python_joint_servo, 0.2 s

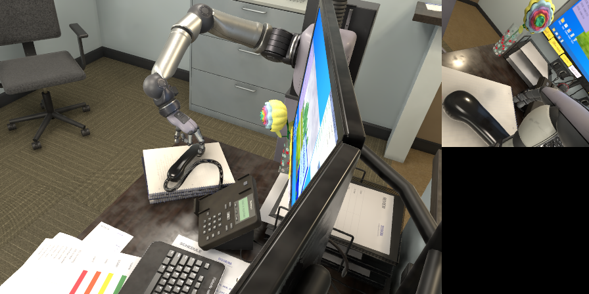R joints 128 52 24 80 -17 -65 -100, 485 -264 120, -1 2 -100, 2 100 2, 74, tips 13 -4 105, 20 83 106, 5 83 106, -8 34 55. Torso joints 698. Camera 1256 188 795, -73 -32 -61, -45 89 6
arm.servo_j([2.235, 0.914, 0.426, 1.400, -0.290, -1.136, -1.753])
arm.gripper.move(0.074)
arm.move_thumb(0.013, -0.004, 0.105)
arm.move_index(0.020, 0.083, 0.106)
arm.move_middle(0.005, 0.083, 0.106)
arm.move_ring(-0.008, 0.034, 0.055)
torso.move(0.698)

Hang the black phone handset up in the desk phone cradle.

arm.servo_j([2.223, 0.912, 0.424, 1.392, -0.307, -1.133, -1.782])
arm.move_middle(0.005, 0.083, 0.105)
